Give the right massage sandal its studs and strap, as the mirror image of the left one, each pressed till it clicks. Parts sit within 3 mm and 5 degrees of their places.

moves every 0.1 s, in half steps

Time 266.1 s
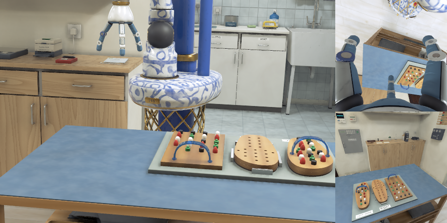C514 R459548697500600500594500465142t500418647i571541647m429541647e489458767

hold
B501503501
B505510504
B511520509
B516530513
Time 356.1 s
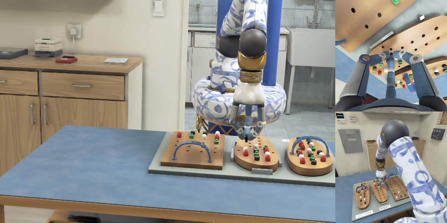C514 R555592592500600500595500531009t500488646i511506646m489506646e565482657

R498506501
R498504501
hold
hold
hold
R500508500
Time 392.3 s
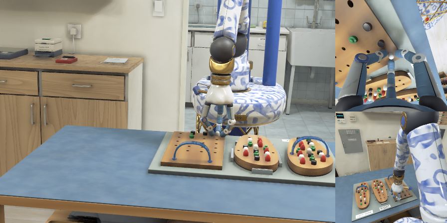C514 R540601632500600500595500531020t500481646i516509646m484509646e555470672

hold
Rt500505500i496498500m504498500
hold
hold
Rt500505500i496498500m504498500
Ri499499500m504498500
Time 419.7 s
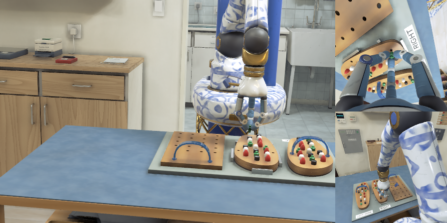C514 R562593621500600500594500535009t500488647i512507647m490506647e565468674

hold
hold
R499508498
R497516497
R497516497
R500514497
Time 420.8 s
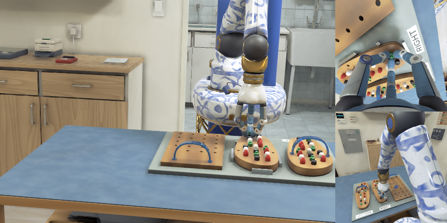C514 R562598621500600500594500535009t500488647i512507647m490506647e566471670

hold
Rt500502499i496498498m504499498
Rt500501500i499500500m501500500
Rt500499500i501500500m499500500
Rt500498500i501501500m499501500
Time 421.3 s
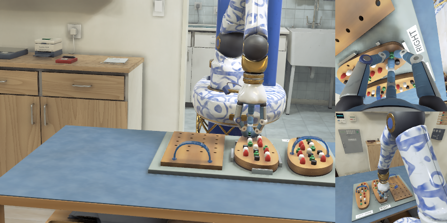C514 R562598621500600500594500535012t500487647i514508647m489506647e566471670

Rt500497499i502501499m498501499
Rt500497500i502501500m498502500
Rt500495500i504502500m495503500
Ri502501500
Rt500498500
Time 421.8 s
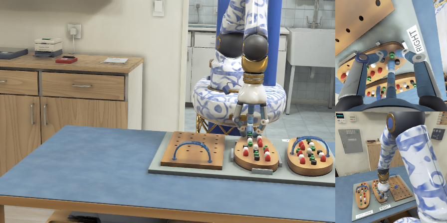C514 R562598621500600500594500535021t500481647i517510647m485509647e566471670

Ri499500500
R500496500
R500488500
R498478501
R498472501
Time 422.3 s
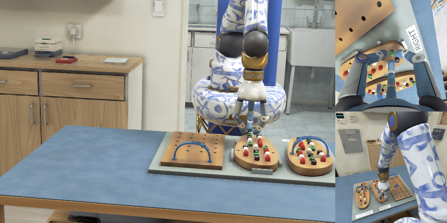C514 R562595621500600500594500535022t500481647i516510647m484510647e565470672

R500474500
R502484499
R500492500
hold
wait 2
Rt500506500i495497500m505497500
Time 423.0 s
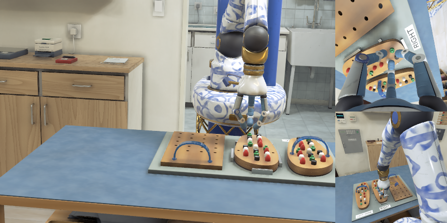C514 R562592621500600500594500535022t500481647i516510647m484510647e565468675

R500502500
R501504502t500506499m505496499
Rt500506499i495497499m506496499
Rt500506500i495497500
R500502500m505497500
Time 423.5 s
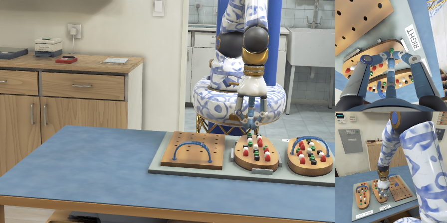C514 R562592621500600500594500535004t500491647i509506647m491505647e565468675

Rt500505500i496497500m504498500
R500502500t500503500
R501502502t500505498i494496497m505497497
R501506502t500505497i494496496m506496496
R501516502t500505497
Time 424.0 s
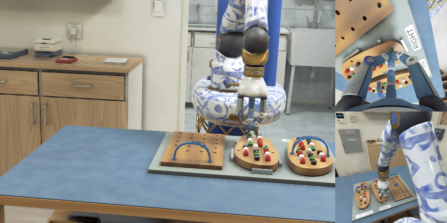C514 R562593621500600500594500535000t500493647i507504647m493504647e565469674

R500526500i494496497
R500532500t500505498e509516477
R498532501
R500530500t500507497i493496496m508495496
R500524497
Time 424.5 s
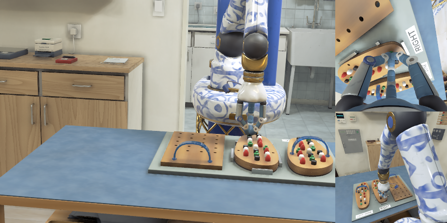C514 R562597621500600499594500535000t500494646i505504646m494504646e566470671

R500506500
R500486500
R504478499
R512476498i493495496
R529486497t500508496i491494495m509494494
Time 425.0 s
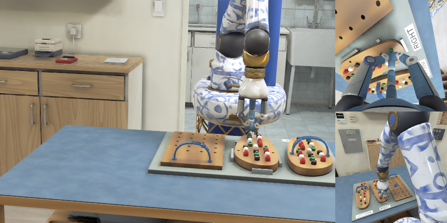C514 R563593621500600500594500535000t500494647i506504646m494504647e566469674

R543500495t500509495i490494494m510493493
R533516496t500510495i488493493m511492493
R513528497t500511494i487492492m512492492
R500534500i486492492m513491491
R498534501t500509495i489493493m511493493
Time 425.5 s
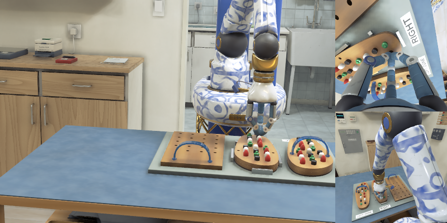C514 R569597620500600500594500535000t500494647i505504646m494504647e569471671

R500532500t500512493i486491492m515491490
R500528500
R500508500
R499488498
R499478496
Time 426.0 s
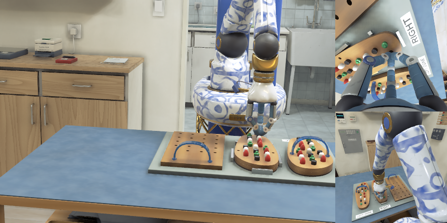C514 R569596620500600500594500535000t500494647i505503646m494504647e569471672

R497474490
R495484470i486492491
R492498454e506516474
R494514465
R498526486
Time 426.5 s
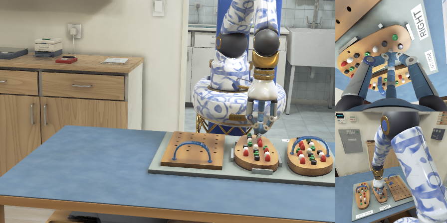C514 R568594613500600500594500535000t500494647i505503646m494504647e569472669

R499534498
R500536500t500507497i494496497m507496496
R499536498i493496497m508496495
R499530498i493496498
R499510498
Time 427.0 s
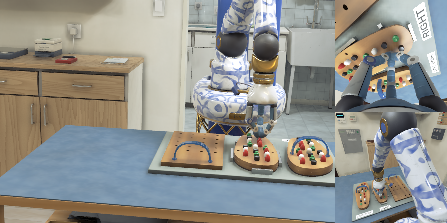C514 R568596613500600499594500535000t500493647i505503644m493504646e569473667

R499488498
R499480498t500508496m509495495
R500480500t500509496i491494495m510494495
Rt500510495i489493494m511493494
R500496500i488493493m512493493
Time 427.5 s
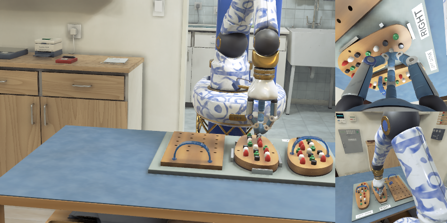C514 R568593613500600500594500535000t500494647i506504647m494504647e569472669

Rt500511494i487492492m513492492
Rt500512493i486492491m514491491
R496500501i486491490m515491490
R474500504t500510495i489493493m512493493
R454502505t500504498i496497498m504497497
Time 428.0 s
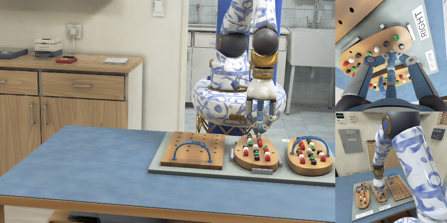C514 R566593613500600500594500535000t500494647i505504646m494504647e568472670

R461516504i496498498
R484530503t500504497
R500538500
R500536500
R500534497t500506497i494497498m507496496
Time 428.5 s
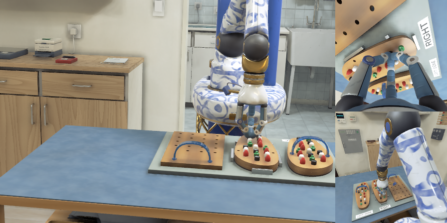C514 R561597614500600499594500535000t500493646i505504645m493504647e565473667

R500528497t500510495i490494495m512493493
R500508497t500512494i487492493m515491491
R500488497e506496510
R499476493t500513494i486492493m516491491
R498472488
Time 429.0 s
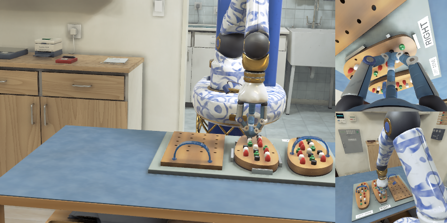C514 R561595613500600500594500535000t500494647i505504646m494503647e566473668

R495484470
R494498455i486491491
R494514465m515491490
R497526487
R499534498
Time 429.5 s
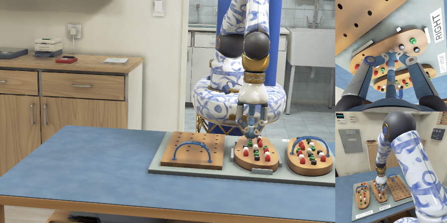C514 R560596606500600500594500535000t500494647i505504646m494503647e566476664

R500536500t500506497i494496497m508496496
R502538499t500507496i494496497m508496495
R500532497
R500510497
R500488497
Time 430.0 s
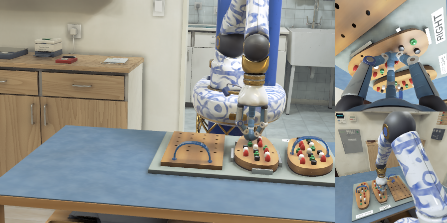C514 R560596606500600500594500535000t500493647i505503644m493503647e566476663

R503478497
R510474499t500509496i491494495m510494494
R529484497i490494495m511494494
R545498494t500510495i489493494m512493493
R533516496t500511494i488492493m513492492
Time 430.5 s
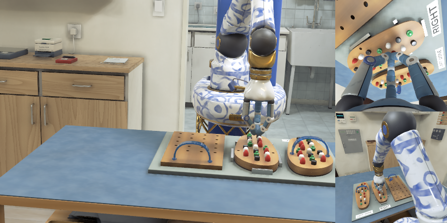C514 R566592605500600500594500535000t500493647i505504646m493504647e568475665

R513530500t500512494i487492492m515492491
R500538500t500513493i486491491m515492490e509518479
R498536501t500507497i494495497m508496496
R500536500i493494496m507495496
R500530497t500506497m507495496
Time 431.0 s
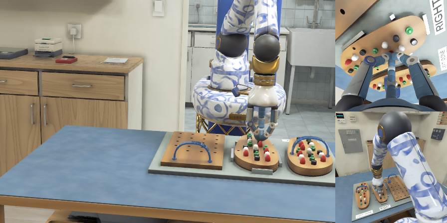C514 R567596605500600499594500535000t500495646i506506647m495505646e569477663

R500510500
R502488499
R499476496
R498474488
R495486470t500507496i491494494m509493494
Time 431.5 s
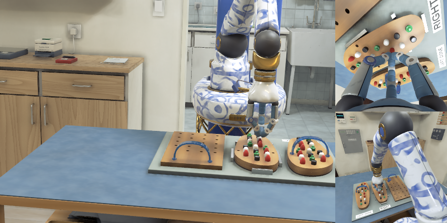C514 R567593604500600500594500535000t500494647i505504647m494505647e569476665

R492500454t500508496i490493494m510493494
R494516465t500510495i489492493m511492493
R497530487i487492492m513492492
R500538500t500511494i486491491m514491491
R500538500t500509495i489493493m511493493
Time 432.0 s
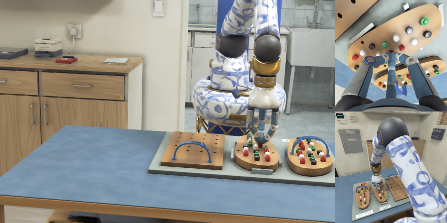C514 R566596598500600500594500535000t500495646i505504646m495505647e568480659

R499534498t500506498i493495496m507494496
R499530498t500506497
R500510500
R500488500t500505498
R500478500
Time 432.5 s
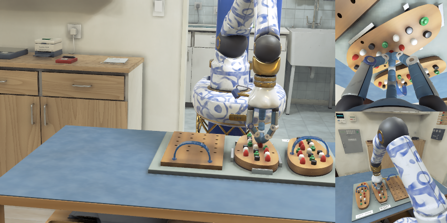C514 R566595597500600500594500535000t500495646i506504647m496505647e568480659

R498476501m506494495e506492510
Rt500508496i491494494m508494494
Rt500509495i489493493m509493493
R500498500t500510495i488493493m511492493
Rt500510494i487492492m512491492
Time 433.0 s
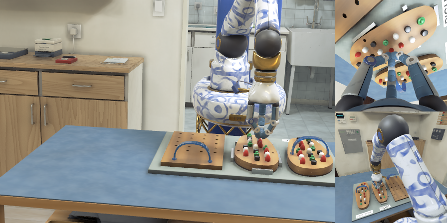C514 R566592598500600500594500535000t500494647i506504647m495505647e569479661

R500500500t500511494i486492491m513491491
Rt500509495i488493493m510492493
Rt500504498i495497497m504496497
Rt500503498
Rm504496497
Ri495497497
Ri495498497
hold
R486502502
R460502505
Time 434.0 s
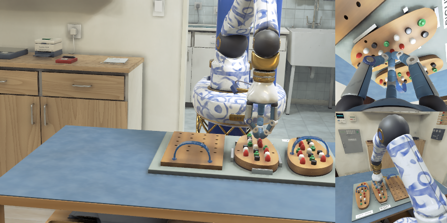C514 R564593598500600500594500535000t500493647i507504647m494505647e568479661

R455510506
R474524504
R494536500
R500542500
R500536500t500505498i493497497m506495497
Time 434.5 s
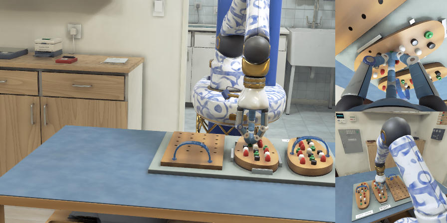C514 R559597599500600499594500535000t500495646i506504645m495504646e565480659

Rt500505498i492496497m506495497
R502520499
R502498499i492495497m507495497
R500482497t500506498
R498476494
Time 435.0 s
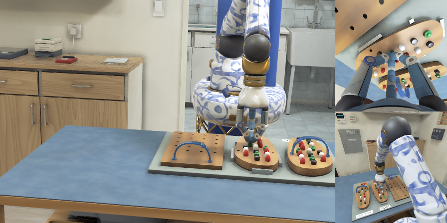C514 R559595598500600500594500535000t500494647i505503646m494504647e565479659

R487480482t500507497i492495496m508494495
R475492461t500508496i491494495m510493494
R474508459t500509495i489493493m511493493
R485524479t500510494i488493492m512492492
R497534497t500511494i487492491m513492491
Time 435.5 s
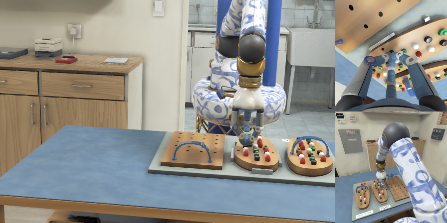C514 R555596591500600500594500535000t500494647i506504647m494504647e563483655

R500538500t500512494i486491491m514491491e507518484
R500538500t500506497i493496497m507496496
R500538500
R499524498t500511494i488494494m512494493
R499500498t500513493i485493492m515492491
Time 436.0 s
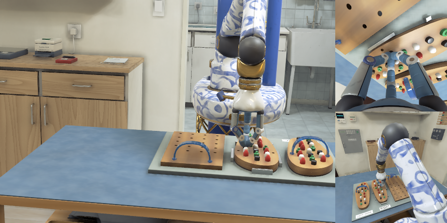C514 R555597591500600499594500535000t500493647i506503646m494504646e564484655

R500484500
R506476500i485492491
R520478499
R540490495
R540506495
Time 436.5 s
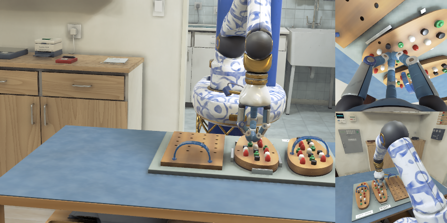C514 R560593591500600500594500535000t500494647i506504647m494504647e565482656

R521520498
R504532499
R500538500t500506497i493495496m507495496
R500538500i493496497
R499536496t500508496i492495497m509495495
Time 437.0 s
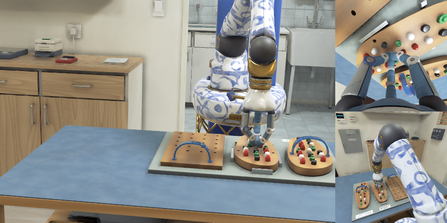C514 R562596591500600499594500535000t500493647i505503644m494504647e567484655

R497522497t500508497i493496498m508495496
R497500497
R500484497m509495495
R506480498t500508496i491494496m510494494
R520482499t500509495i489493494m511493493
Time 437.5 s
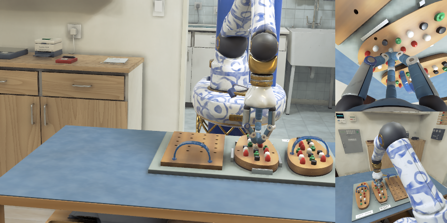C514 R563593590500600500594500535000t500494647i506504647m494504647e566483656

R537492495t500510494i488493493m512492492e524500501
R537506495t500511494i487492492m513492492
R521524498t500512493i486491491m514491490
R506536500i485491490m515491490
R500540500
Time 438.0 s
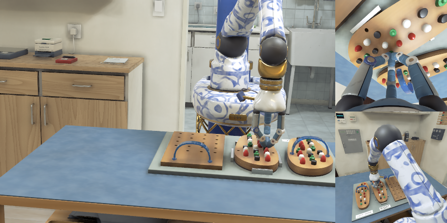C514 R569596590500600499594500535000t500495646i504504646m495505647e570485655

R500536500t500507497i493495496m508494495
R500536497t500505498
R502522499i494494497
R502498499
R500482500
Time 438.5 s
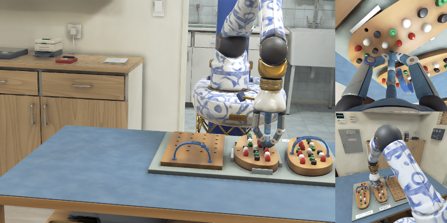C514 R569596590500600500594500535000t500494647i506505646m494504647e570485655

R500474500
R500476500t500508496i491494495m509495495
Rt500509495i490493494m511494494
Rt500510495i489492493m512493493
Rt500511494i488492492m513492492
Ri487491492m514492491
Rt500512493i486491491m515491490
R499500496t500506497i493495496m508496496
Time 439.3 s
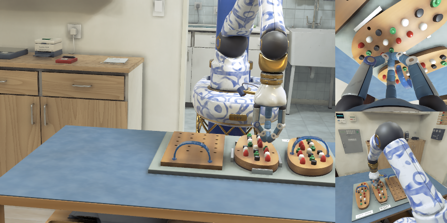C514 R569593589500600500594500535000t500494647i505504647m494504647e570483656

R495500473t500504498i496496498m505497497
R493502451
R495516460i496496497m505497497
R497530484
R499536498
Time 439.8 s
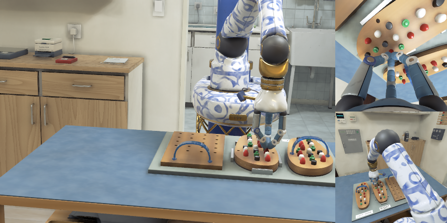C514 R568596582500600500594500535000t500493647i506504647m493504647e569489651

R500536500t500506497i494496496m507495495
R500536500t500506497i493495496m508495495e508518488
R500530500
R502510499t500506498i492494497m508495496
R500488500
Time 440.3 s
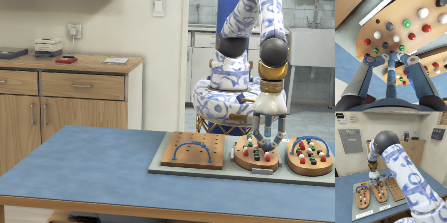C514 R568596582500600499594500535000t500495646i506505646m494504647e570490650

R496478501
R490476503
R473484505i491494495m509494495
R458498506t500508496i490493494m510493494
R467518504t500509495i488492493m512492493
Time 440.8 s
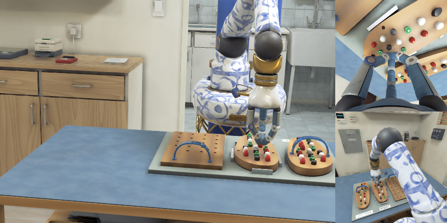C514 R563593583500600500594500535000t500494647i506505647m494504647e567487652

R486534502t500510494i487491491m513492491
R500542500t500511494i486491491m514491491
R500540500t500509495i489492493m512493493
R499538498t500504498i495497498m506497497
R500534497t500508496i491495496m510494494
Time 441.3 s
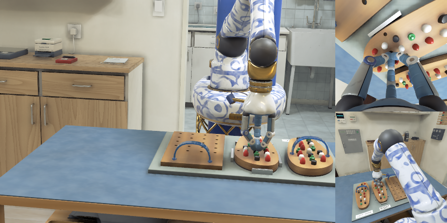C514 R561597583500600499594500535000t500494647i505504645m493504647e566489650

R499512498t500509495i490494495m511493493
R499490498t500510495i489493494m513493492
R494478500t500511495i488492494m514492492
R488474502t500512494i486491492m514491491
R470484505i485491491m515491490e494492505
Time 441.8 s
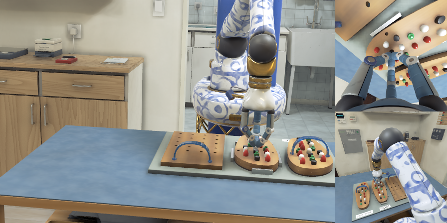C514 R560594583500600500594500535000t500494647i506504647m494504647e565487652

R457498505t500512493
R470514505
R488526502
R500536500
R500536500t500506497i493495496m508495495
